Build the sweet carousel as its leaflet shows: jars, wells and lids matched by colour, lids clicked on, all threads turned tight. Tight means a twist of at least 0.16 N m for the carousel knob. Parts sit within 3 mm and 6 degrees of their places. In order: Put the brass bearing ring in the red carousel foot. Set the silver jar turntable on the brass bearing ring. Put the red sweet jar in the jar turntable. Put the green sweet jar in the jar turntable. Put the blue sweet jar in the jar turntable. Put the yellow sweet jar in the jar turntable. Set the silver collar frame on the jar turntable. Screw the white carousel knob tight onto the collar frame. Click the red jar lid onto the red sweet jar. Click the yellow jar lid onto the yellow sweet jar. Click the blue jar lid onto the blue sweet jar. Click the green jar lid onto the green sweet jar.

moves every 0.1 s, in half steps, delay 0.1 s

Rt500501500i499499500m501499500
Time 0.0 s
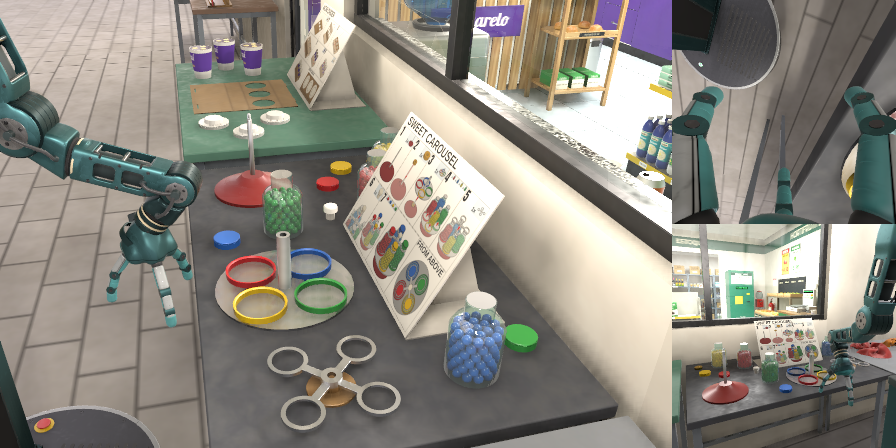C529 R420665484500600500600500503148t500416653i573542653m427542653e377580483

Rt500505500i493496501m507496501
Rt500524506i485491504m515491504
Rt500532507i484491504m516491504
Rt500532505i485492502m515492502
Rt500536499i490494500m510494500
Rt500538492i492495499m508495499
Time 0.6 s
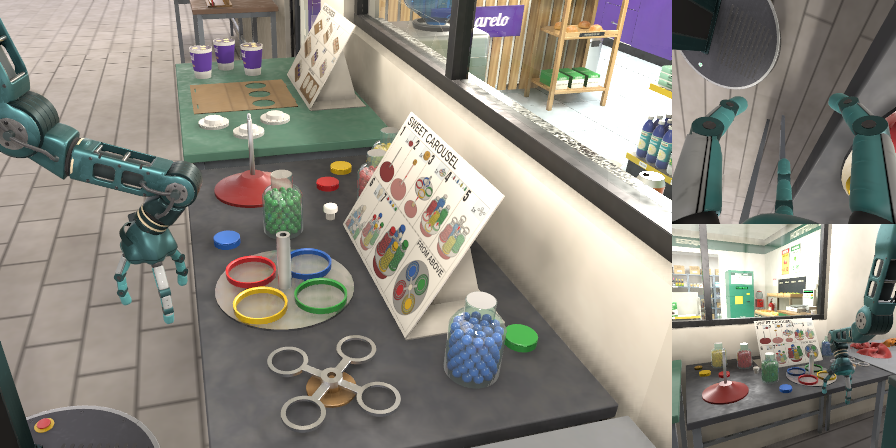C529 R420665484500600500600500503105t500447659i556532656m444532656e377580483

Rt500538487i493496499m507496499
Rt500535481i493496498m507496498
Rt500531477i493496498m507496498
Rt500526476i494496497m506496497
Rt500521479i496498498m504498498
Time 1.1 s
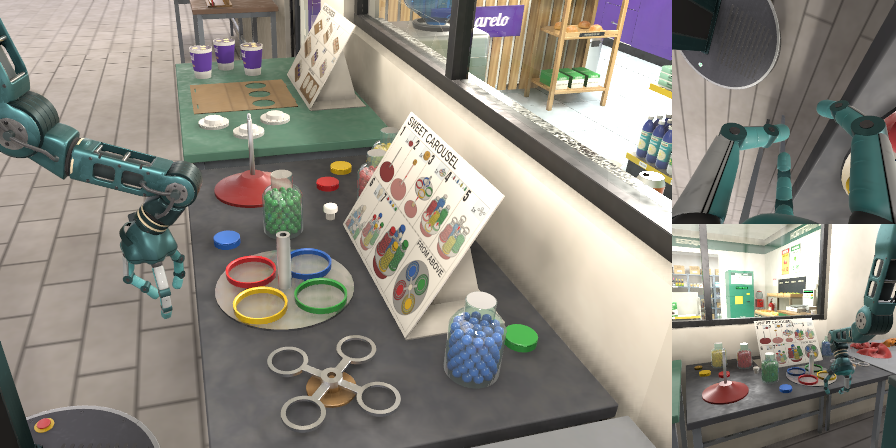C529 R420665484500600500600500503053t500503639i544526654m456526654e377580483

Rt500517482
Rt500511483
R520490494500500493500t500506487
R552476484500500483500t500502493
R578462473501502473500t500500495
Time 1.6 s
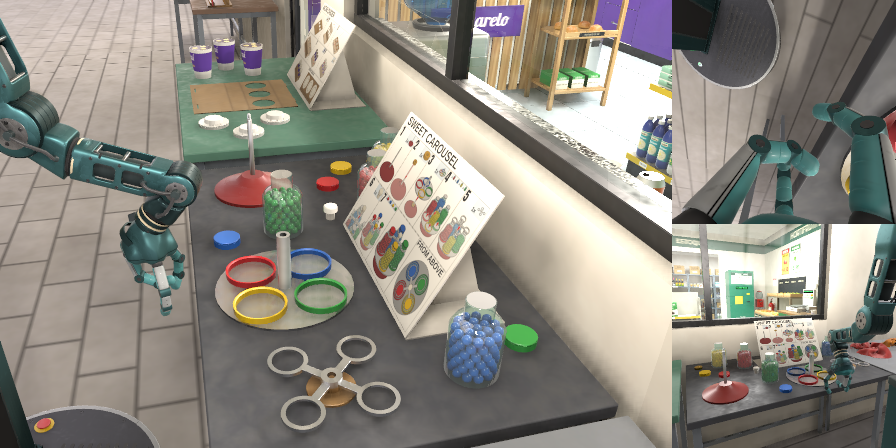C529 R421664484502600500600498503064t500529609i540523652m460523652e377580483

R594456467502502467500t500499496
R598452466501500466500
R599450468498500465500
R597446472499502467500
R597442475500502468500
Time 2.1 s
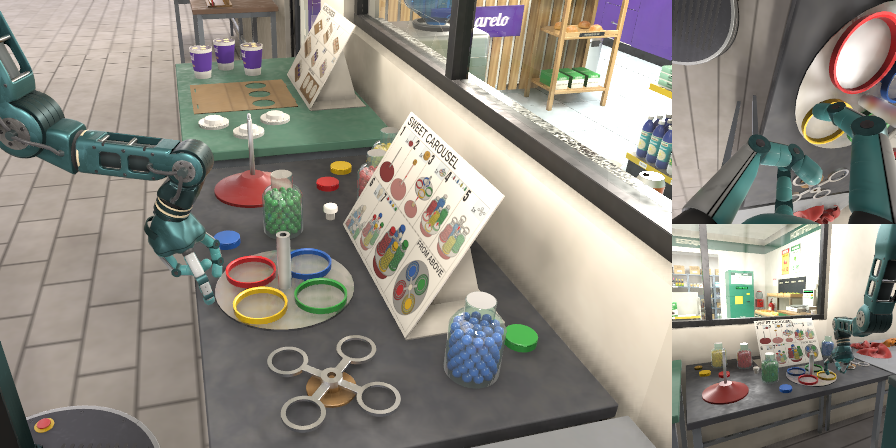C529 R445653477529596501596471502064t500529603i540523652m460523652e381579481

R592436478500502471500
R589428485501502473500t500501501
R587426496500502476500
R586426509500502478500t500501502
R585426521499502484500t500500502
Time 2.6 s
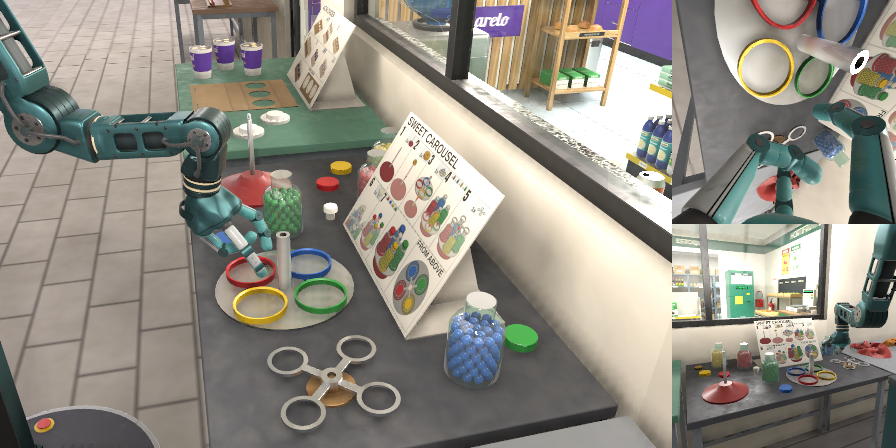C529 R470636472551586501586449500065t500529604i540523652m460523652e389577479

R584426530498502487500t500500502
R583424535500502490500
R579424537502502492500
R578418539501502494500
R573418539499502496500
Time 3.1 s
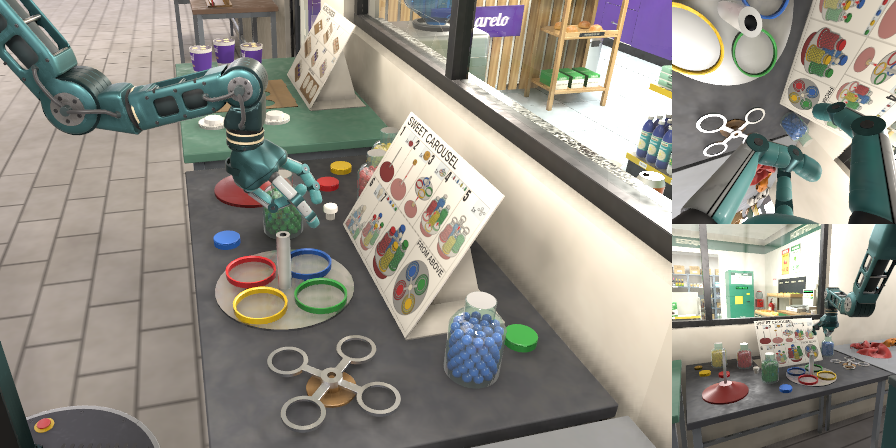C529 R491616480561579499579439499065t500530607i540523652m460523652e405568482

R564424536
R552438530
R534458521
R516480509
hold
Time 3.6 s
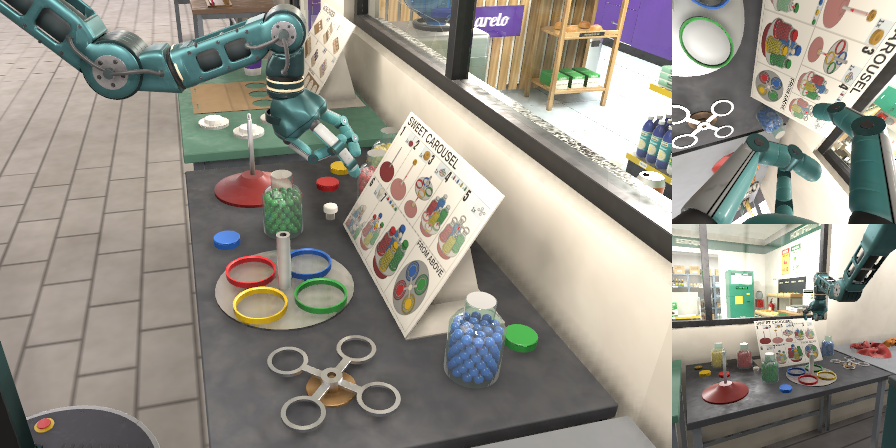C529 R506599489562578498578438498065t500529607i540523652m460523652e420556486

R499500498501500497500
hold
hold
hold
B502500503
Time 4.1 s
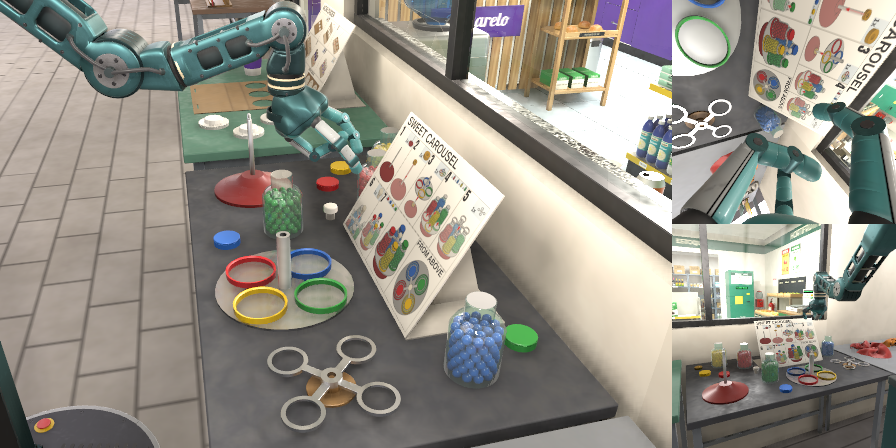C529 R507598489563577499577437498065t500529607i540523652m460523652e419556486

B508500511
B517500522
R504502502 B526501534
B533501545
R506506505 B540502555
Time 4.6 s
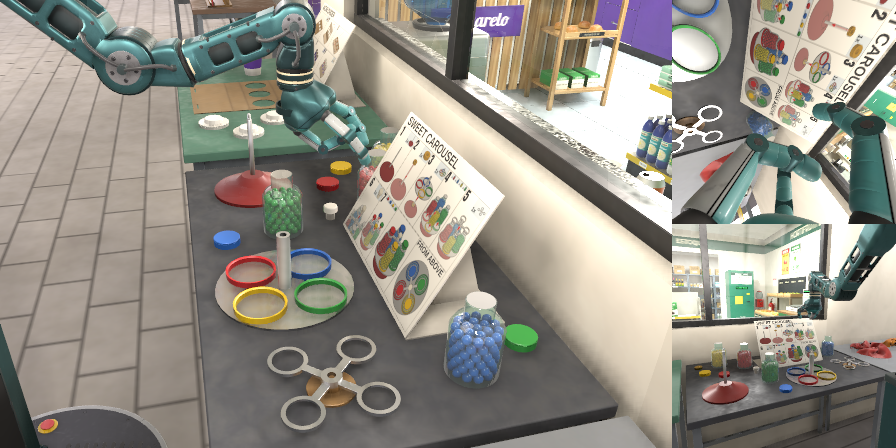C529 R511597498564577502577436502065t500530607i540523652m460523652e425556491

R503504505 B547503563
B553503571
R501500504 B557504574
B560504580
B562505582
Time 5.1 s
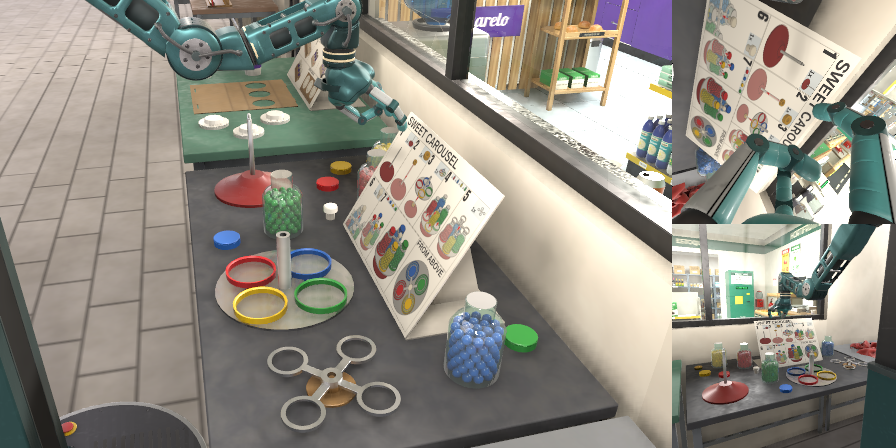C529 R528598542561577517575437520065t500529607i540523652m460523652e445556514

B562505583
B562505582
B560505578
R496498501500498500500 B558504575
B552504569
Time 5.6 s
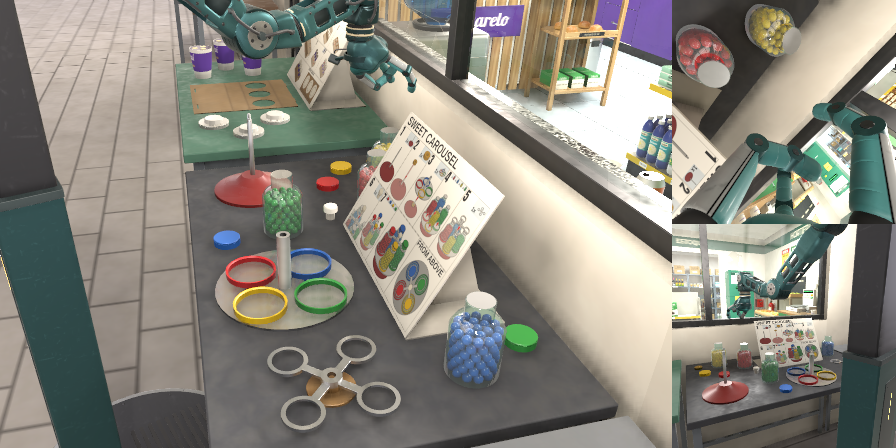C529 R533598601553578534566437541065t500529607i540523652m460523652e462556550

R499498498500500500500 B547503562
B541503554
B534502544
R498498497 B526502534
B518501522
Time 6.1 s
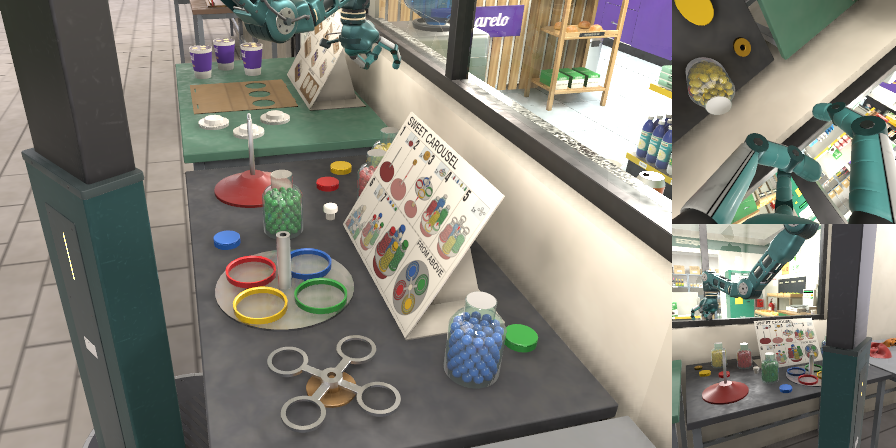C529 R526598644544578544555437555065t500530607i540523652m460523652e468556579

B509501511
R502496492
hold
hold
R498500501
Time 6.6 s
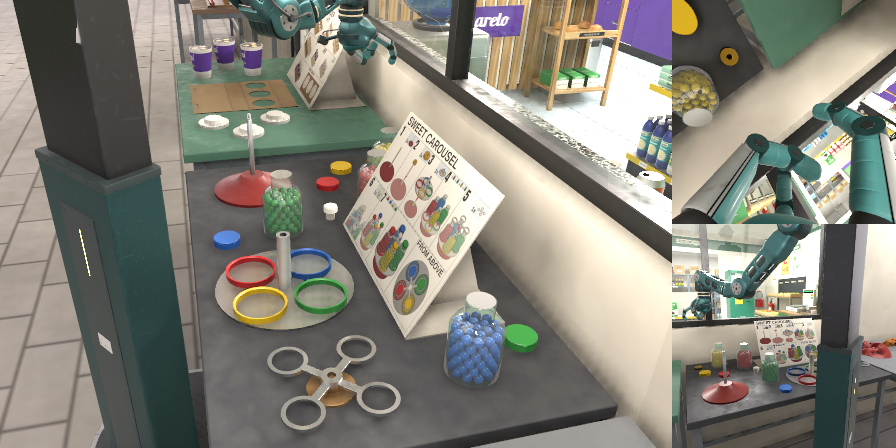C529 R525598651543578546553437557065t500530607i540523652m460523652e469556584

hold
hold
hold
hold
hold
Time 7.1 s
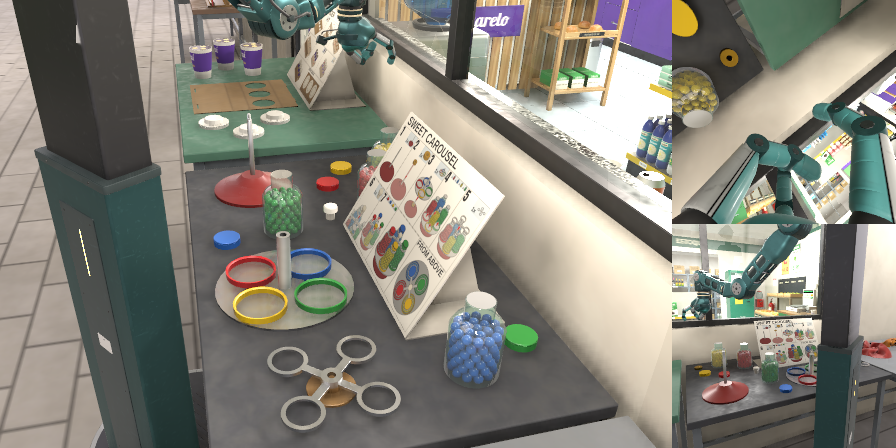C529 R524598652543578546553437557065t500529607i540523652m460523652e468556585

R500502500
R500512500e500512500
R500524500e500524500
R500536500e500536500
R500544500e500540500
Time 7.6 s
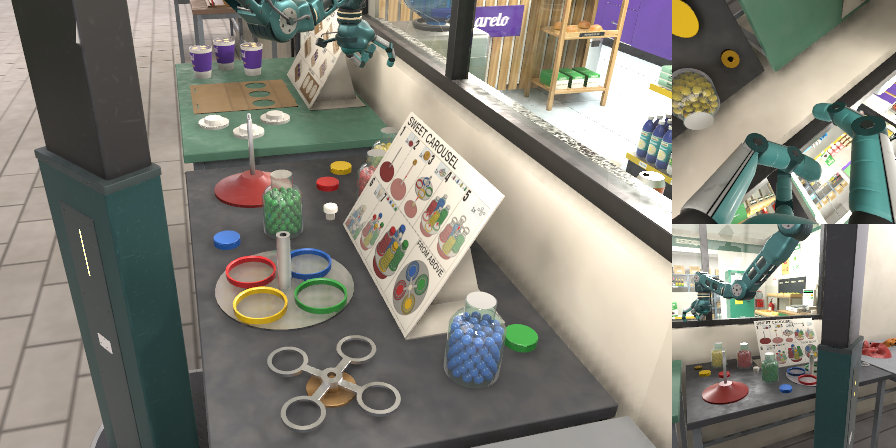C529 R524601652543578546553437557065t500530607i540523652m460523652e468558585

R500552500e499544498
R500548500e500544500
R500544500e500544500
R500542500e500544500
R500542500e500544500
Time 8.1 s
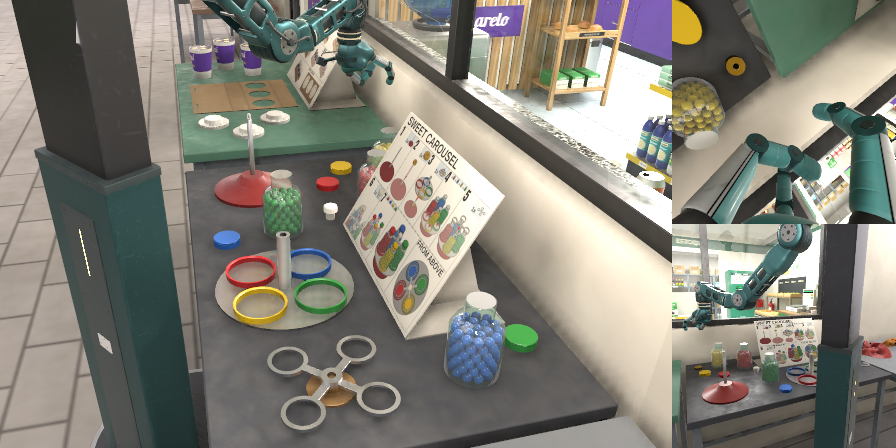C529 R524613652543578547552437557065t500530607i540523652m460523652e468569584

R500544500e500544500
R500544500e500544500
R500546500e500544500
R500544500e500544500
R500544500e500544500
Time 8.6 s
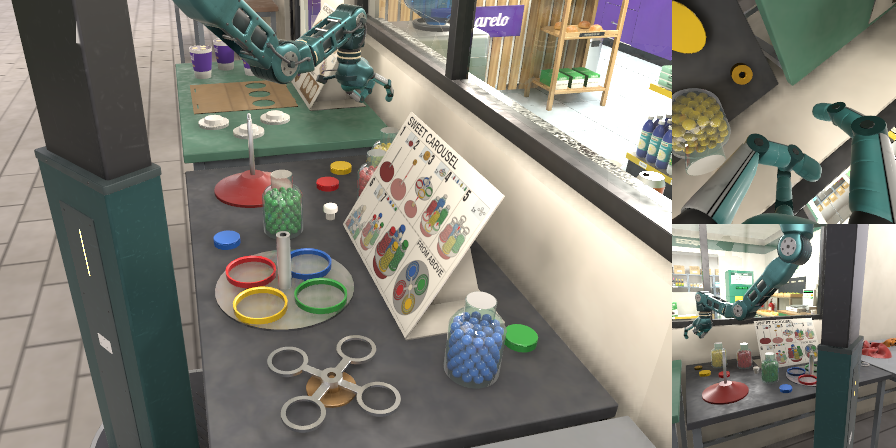C529 R524624652543578547552437557065t500529607i540523652m460523652e468581584

R500542500e500544500
R500542500e500544500
R500542500e500544500
R500544500e500544500
R500544500e500544500
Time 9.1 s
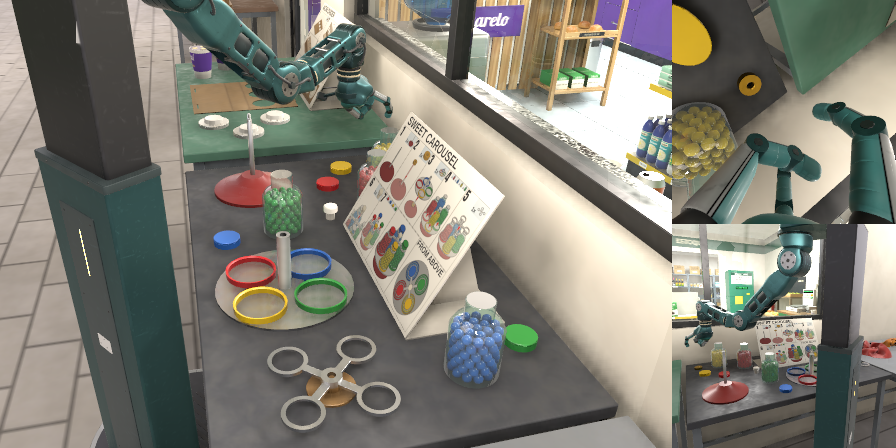C529 R524636652543578547552437557065t500529607i540523652m460523652e468592584

R500542500e500544500
R500538500e500544500
R500528500e501538502
R500514500e501524502
R500504500
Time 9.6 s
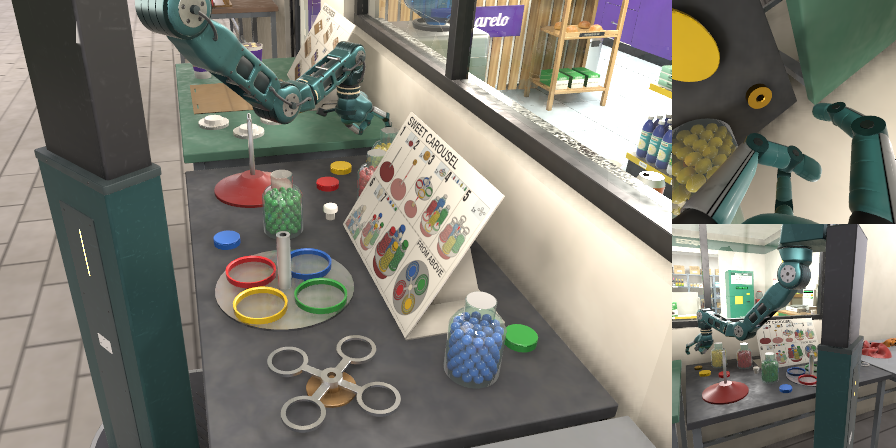C529 R524646652543578546553437557065t500530607i540523652m460523652e468603585

hold
hold
hold
hold
R502534496500502500500
R502566492
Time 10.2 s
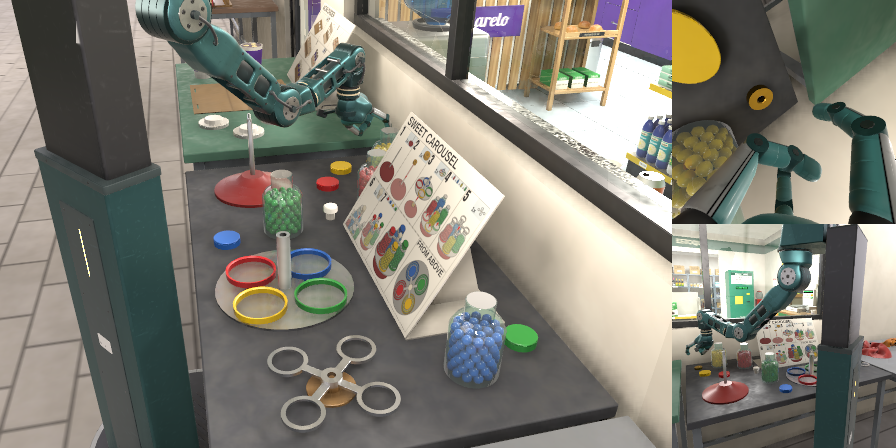C529 R524646652543578547552437557065t500530607i540523652m460523652e468604585

R502584489500502500500
R502582492500502500500
R501570494
R501552497
R502528499
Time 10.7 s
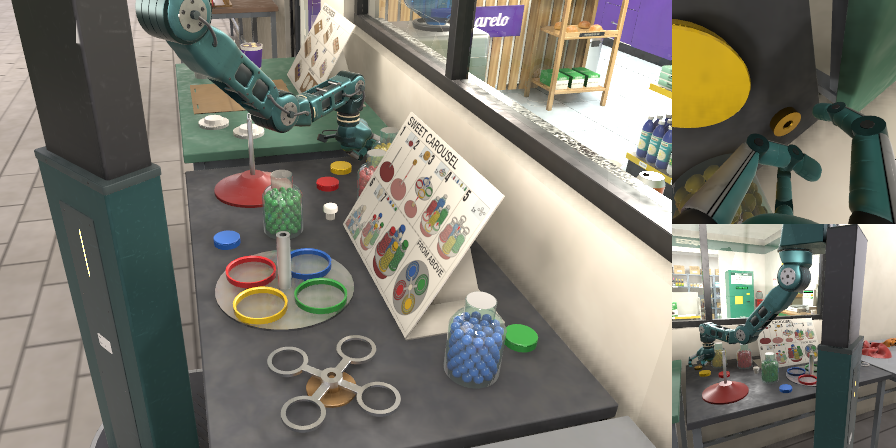C529 R524665650543578546554437556065t500529607i540523652m460523652e467607582

R500510500
hold
hold
R500500500i492495500m508495500
Ri488493501m512493501
Ri488493501m512493501
